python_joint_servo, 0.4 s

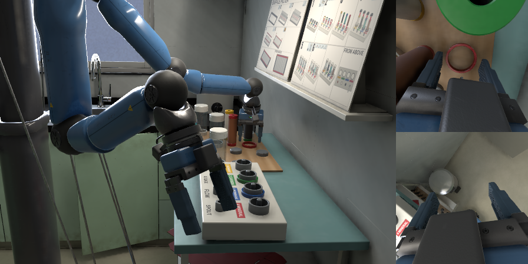R joints 42 -5 127 -1 -93 1, 376 -485 178, 34 -32 -88, -68 -73 0, 94. L joints 11 35 50 -11 -80 67, 630 368 44, 5 20 -98, 97 -22 0, 68. Torso joints 800. Base. Camera 310 -1028 486, 7 96 -28, 100 -7 2
right.servo_j([0.734, -0.086, 2.208, -0.009, -1.632, 0.010])
right.gripper.move(0.094)
left.servo_j([0.197, 0.606, 0.876, -0.193, -1.397, 1.173])
left.gripper.move(0.068)
torso.move(0.800)
base.move(0.000, 0.000, 0.000)

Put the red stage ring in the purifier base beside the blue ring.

left.servo_j([0.195, 0.625, 0.782, -0.196, -1.324, 1.190])
